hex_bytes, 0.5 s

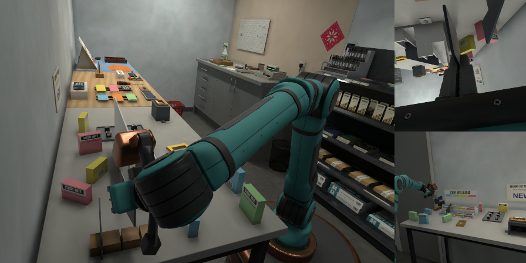R -109 330 431, -45 58 68, -83 0 -56, 2. Base. Camera 453, 4 38 93, 99 -11 0

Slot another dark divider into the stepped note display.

5BF4168C547180957AFFF800800800
